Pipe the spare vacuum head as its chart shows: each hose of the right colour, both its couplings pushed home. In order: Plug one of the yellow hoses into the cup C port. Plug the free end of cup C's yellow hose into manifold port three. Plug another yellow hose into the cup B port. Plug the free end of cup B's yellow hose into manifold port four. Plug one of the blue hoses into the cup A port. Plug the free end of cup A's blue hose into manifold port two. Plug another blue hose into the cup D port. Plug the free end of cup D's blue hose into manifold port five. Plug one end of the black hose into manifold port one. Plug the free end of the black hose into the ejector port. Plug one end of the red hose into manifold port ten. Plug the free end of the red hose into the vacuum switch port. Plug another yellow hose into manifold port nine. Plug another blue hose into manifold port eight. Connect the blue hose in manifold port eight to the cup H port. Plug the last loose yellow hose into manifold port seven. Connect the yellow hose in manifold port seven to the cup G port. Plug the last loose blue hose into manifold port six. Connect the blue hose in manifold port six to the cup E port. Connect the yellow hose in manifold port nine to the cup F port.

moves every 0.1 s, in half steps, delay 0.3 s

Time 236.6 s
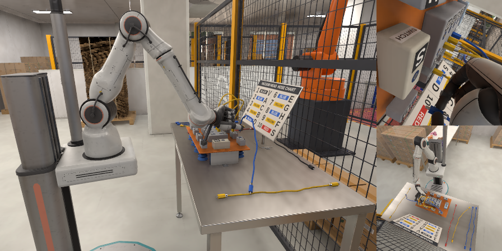C516 R566582521595528516482506598000t525551655i526579657m509565588r485561579l469560572e455471476

Rt501511494i501489494l501500500
hold
hold
hold
hold
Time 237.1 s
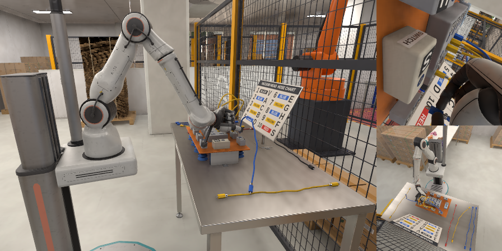C516 R566582521595528516482506598000t525551655i526579657m509565588r485561579l469560572e456471476

R499510498
R499522498
R499520498
R500510500
R498504499t501512494
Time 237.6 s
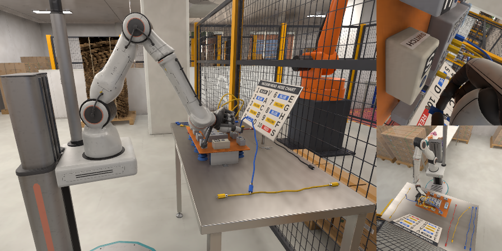C516 R566584521595528516482506598000t525551655i526579657m509565588r485561579l469560572e456471476

R496504499
R495502496
R493504496
R495504496t502514493i503487493
R497506497t502516491i503485491
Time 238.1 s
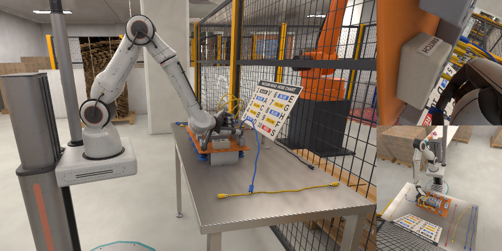C516 R566587521595528516482506598000t525551655i526579657m509565588r485561579l469560572e459473476

R499508498t503519490i504483489
R497510497t503521489i504480488
Rt504523487i505478486
Rt504524486i505477485
hold
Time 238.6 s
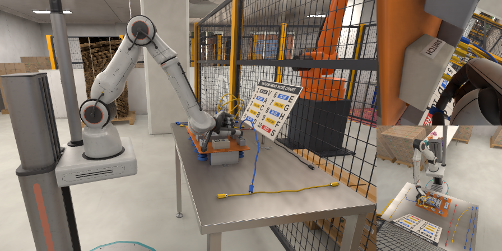C516 R565588520595528516482506598000t524552655i526579657m509565588r485561579l469560572e460474476

hold
R498510493
R496514491
R500518494
R502520494
R498522493
